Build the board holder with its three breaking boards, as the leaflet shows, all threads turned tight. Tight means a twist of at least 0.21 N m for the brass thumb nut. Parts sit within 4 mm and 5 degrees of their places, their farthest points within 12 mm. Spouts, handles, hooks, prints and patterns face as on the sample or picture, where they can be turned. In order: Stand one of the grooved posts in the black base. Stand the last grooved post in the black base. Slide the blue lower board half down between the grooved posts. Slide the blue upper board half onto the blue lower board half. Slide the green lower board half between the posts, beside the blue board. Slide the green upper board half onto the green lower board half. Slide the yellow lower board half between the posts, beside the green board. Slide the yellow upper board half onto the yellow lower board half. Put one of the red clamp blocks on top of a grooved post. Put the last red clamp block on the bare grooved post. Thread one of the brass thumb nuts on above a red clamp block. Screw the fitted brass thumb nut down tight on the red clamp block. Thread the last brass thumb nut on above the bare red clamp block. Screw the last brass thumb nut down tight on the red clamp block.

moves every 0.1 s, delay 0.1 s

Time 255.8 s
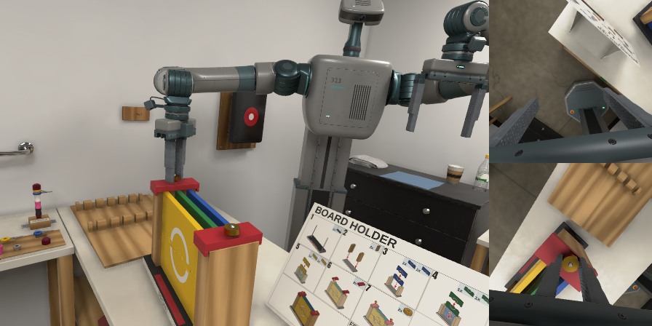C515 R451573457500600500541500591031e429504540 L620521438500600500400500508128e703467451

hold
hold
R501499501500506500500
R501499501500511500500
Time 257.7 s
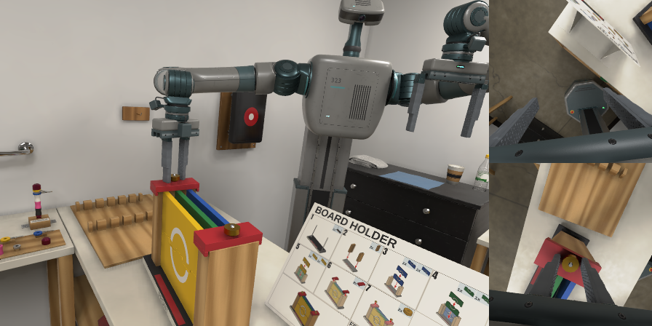C515 R451574457500600500564500577042e429505540 L620521438500600500400500508128e703467451

R501498501500488500500
R501498501500467500500
R501498501500448500500
R501499501500437500500
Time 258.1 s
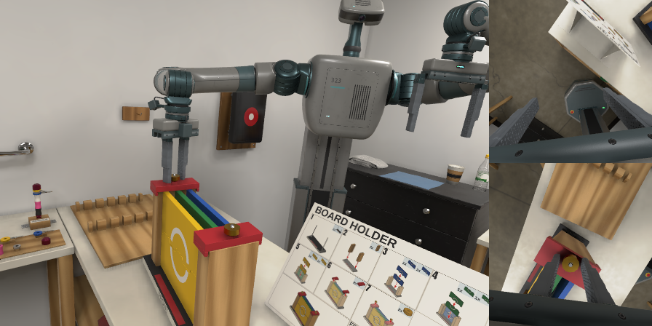C515 R451573457500600500554500584042e429505540 L620521438500600500400500508128e703467451

R501499501500433500500
R501499502500432500500
R501499502500431500500
R502498502500431500500e500498498
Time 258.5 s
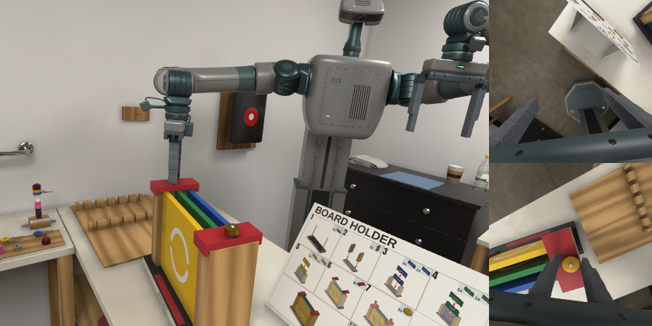C515 R451573457500600500483500599042e429504540 L620521438500600500400500508128e703467451

R502498501500443500500
R501498501500464500500
R501499501500483500500
hold
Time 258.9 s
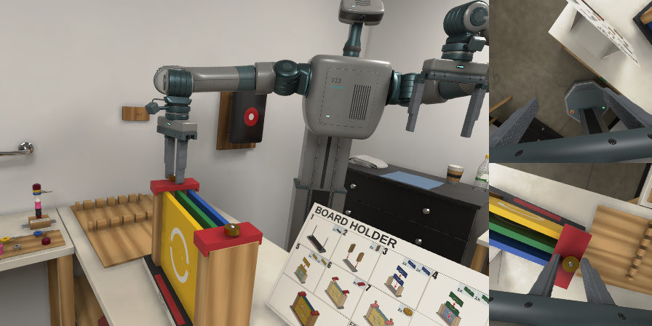C515 R451573457500600500426500568042e429504540 L620521438500600500400500508128e703467451

R501499501500498501460
R501499501500500501460
R501498501500500500471
hold
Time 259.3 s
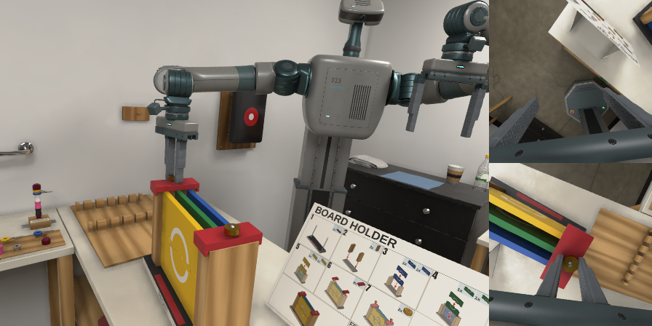C515 R451573457500600500423500564029e429504540 L620520438500600500400500508128e703467451

R501499501500510500500
R501499501500529500500
R502499501500536500500
R502499501500528500500
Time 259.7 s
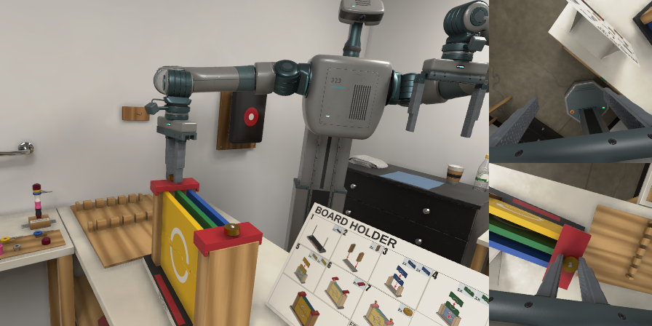C515 R451573457500600500434500575029e429504540 L620521438500600500400500508128e703467451

hold
hold
hold
hold
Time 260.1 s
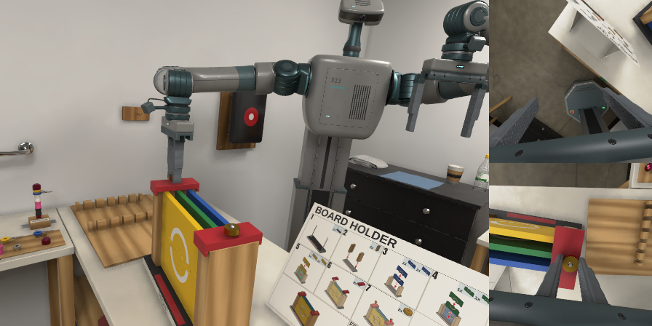C515 R451573457500600500448500585029e429504540 L620520438500600500400500508128e703467451

R501499501500502500513
hold
hold
hold
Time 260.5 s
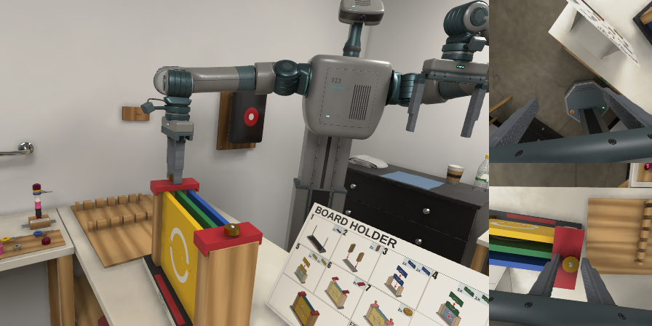C515 R451574457500600500449500586042e429504539 L620521438500600500400500508128e703467451

R501496502
R501488502
R501476501
R501459501
R501445501
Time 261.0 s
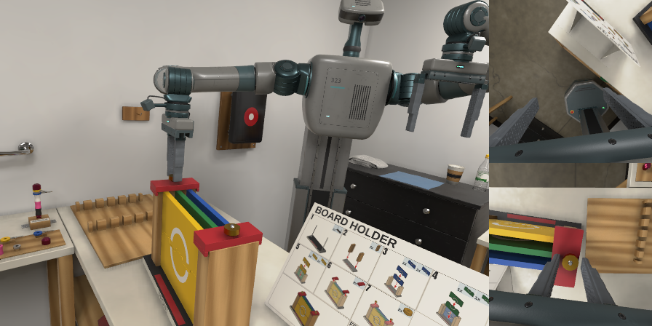C515 R451571457500600500449500586042e429503540 L620521438500600500400500508128e703467451

R502436501
R502435501500500500538
R502444501
R501457502
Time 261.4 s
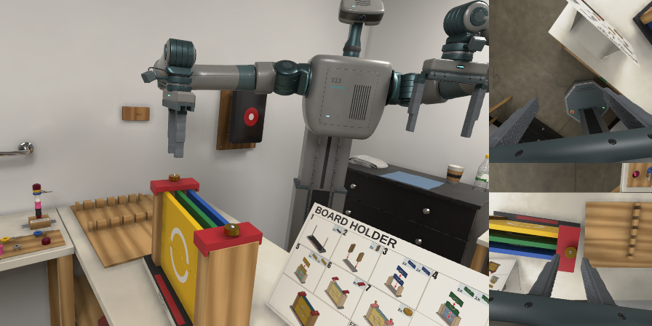C515 R451552457500600500450500586046e429500538 L620521438500600500400500508128e703467451

R501474502
hold
hold
hold
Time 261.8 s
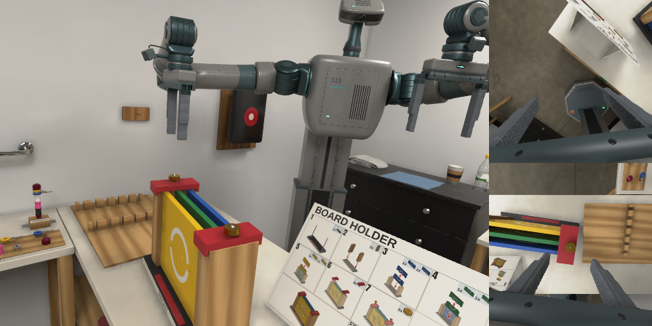C515 R451541457500600500450500586080e429499536 L620521438500600500400500508128e703467451

hold
hold
hold
hold
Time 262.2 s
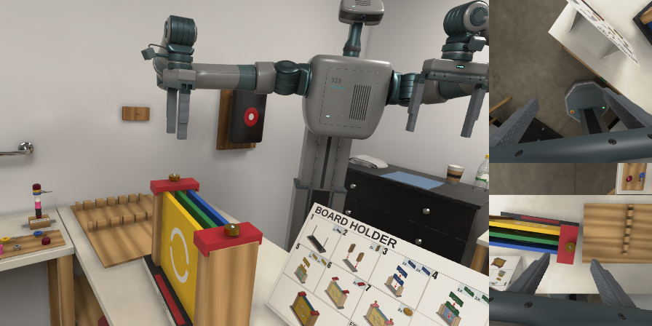C515 R451541457500600500450500586080e429499535 L620521438500600500400500508128e703467451

hold
hold
hold
hold
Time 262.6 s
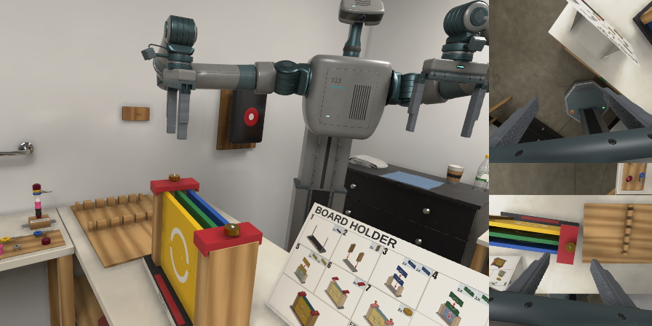C515 R451541457500600500450500586080e429499535 L620521438500600500400500508128e703467451

done
